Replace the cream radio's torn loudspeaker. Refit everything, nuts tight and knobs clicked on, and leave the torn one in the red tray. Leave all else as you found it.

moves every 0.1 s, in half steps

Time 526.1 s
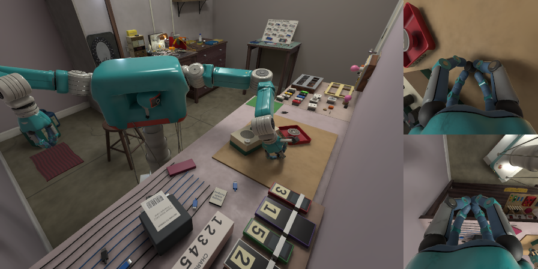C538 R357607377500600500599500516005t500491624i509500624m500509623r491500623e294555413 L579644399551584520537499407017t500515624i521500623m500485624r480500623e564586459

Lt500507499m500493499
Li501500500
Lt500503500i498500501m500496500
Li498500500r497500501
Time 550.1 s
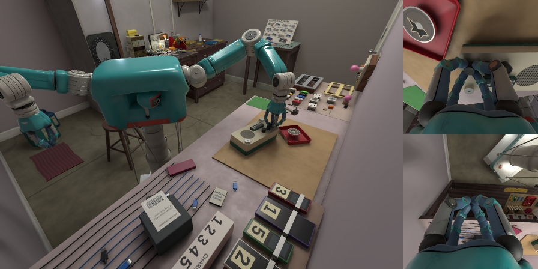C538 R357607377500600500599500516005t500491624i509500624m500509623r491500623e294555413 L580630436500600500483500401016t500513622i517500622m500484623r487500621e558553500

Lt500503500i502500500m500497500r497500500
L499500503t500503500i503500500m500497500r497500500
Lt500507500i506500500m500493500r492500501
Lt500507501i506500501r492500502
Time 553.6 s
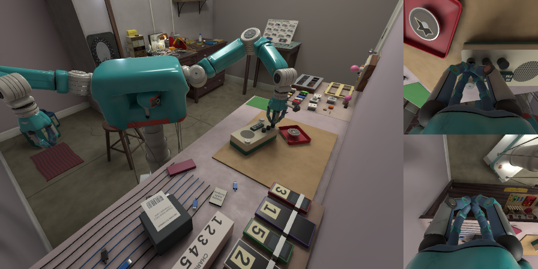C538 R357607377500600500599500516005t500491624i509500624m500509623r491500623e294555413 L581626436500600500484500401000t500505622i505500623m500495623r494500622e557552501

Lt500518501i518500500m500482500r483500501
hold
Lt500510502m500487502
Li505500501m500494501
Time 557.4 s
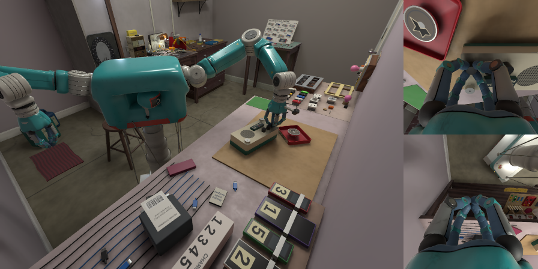C538 R357607377500600500599500516005t500491624i509500624m500509623r491500623e294555413 L581629436500600501484501401011t500514621i512500621m500489620r487500622e557552500

L501506502t500477484i470501476m500527479r532501474
L498508501t500480487i474501481m499523484r528501479
Li474501481r528501479
L498508501t500477484i470501476m499526480r532501474
Lt500475481i467501472m499529476r535501470
Lt500472478i465501467m499532472r537501465
Li465501467r537501465
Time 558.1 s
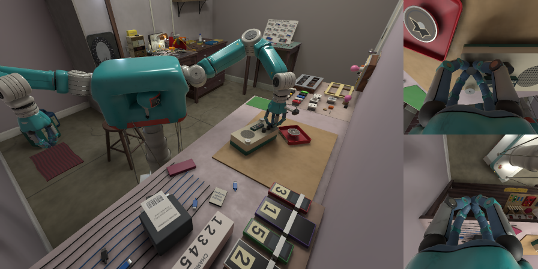C538 R357607377500600500599500516005t500491624i509500624m500509623r491500623e294555413 L581630436501600500484501401011t500514621i513500621m500489620r487500622e558553500

L498506501t500478485i471501478m499526481r531501476
L498504501t500492496i489501495m500510495r512501494
L498502501t500501500i501500501m500499500r499500500
L498500501t500502500i503500501m500498500r498500500
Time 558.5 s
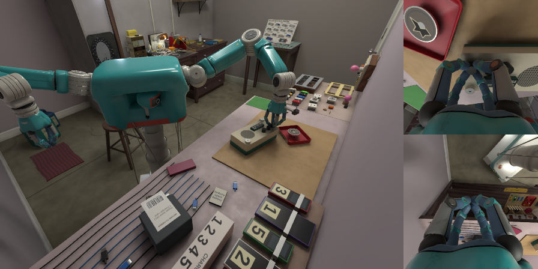C538 R357607377500600500599500516005t500491624i509500624m500509623r491500623e294555413 L581630436501600500484500401013t500515622i512500620m500489620r486500622e558553500

L498498501t500503500i505500501m500496500r497500500
Lt500503499i504500500m500497499r497500499
Lt500505500i507500501m500493501r494500500
Lt500504501m500492502
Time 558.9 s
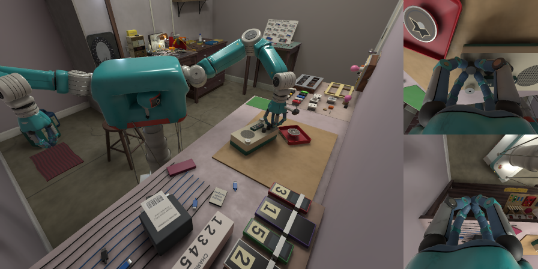C538 R357607377500600500599500516005t500491624i509500624m500509623r491500623e294555413 L581630436500600500484500401022t500520622i518500622m500484620r482500622e558553500

Lt500503501i505500501r496500501
Li503500501m500496502r497500501
hold
L501494502
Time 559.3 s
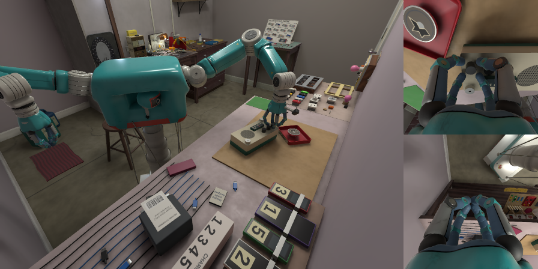C538 R357607377500600500599500516005t500491624i509500624m500509623r491500623e294555413 L581630436500600500484500401032t500522623i523500623m500477623r477500623e558553500

L498490501
L495476498t500501500e499500507
L486464494
L463454485
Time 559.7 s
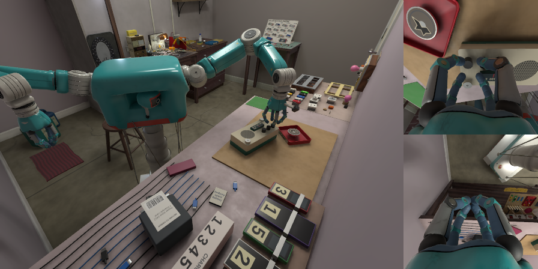C538 R357607377500600500599500516005t500491624i509500624m500509623r491500623e294555413 L578624435500600500484500401033t500523623i523500623m500477623r477500623e557552501

L441448477
L425444469
L419446466
L419450466
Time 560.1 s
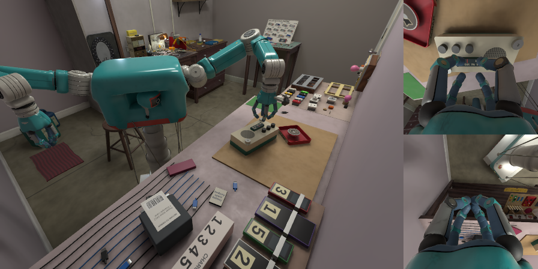C538 R357607377500600500599500516005t500491624i509500624m500509623r491500623e294555413 L562613428500600500484500401033t500523623i523500623m500477623r477500623e557552501

L423454468
L442464476
L462476484
L481488494
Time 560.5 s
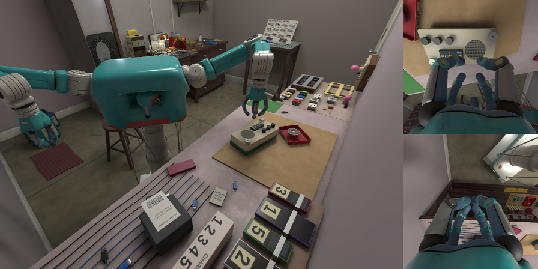C538 R357607377500600500599500516005t500491624i509500624m500509623r491500623e294555413 L551607423500600500484500401033t500523623i523500623m500477623r477500623e561557495

hold
hold
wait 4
L500496500
hold
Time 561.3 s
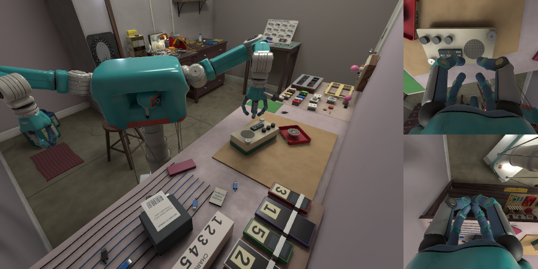C538 R357607377500600500599500516005t500491624i509500624m500509623r491500623e294555413 L551607423500600500484500401033t500523623i523500623m500477623r477500623e561557495

hold
hold
hold
hold
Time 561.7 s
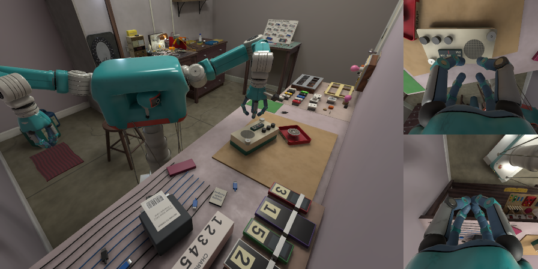C538 R357607377500600500599500516005t500491624i509500624m500509623r491500623e294555413 L551607423500600500484500401033t500523623i523500623m500477623r477500623e561557495

hold
hold
hold
hold
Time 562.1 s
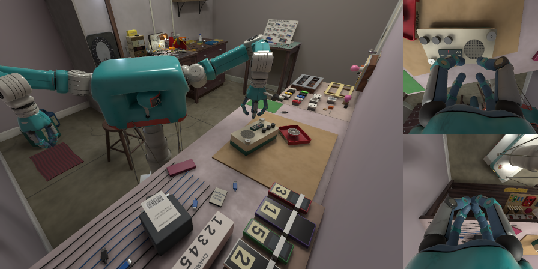C538 R357607377500600500599500516005t500491624i509500624m500509623r491500623e294555413 L551607423500600500484500401033t500523623i523500623m500477623r477500623e561557495

done
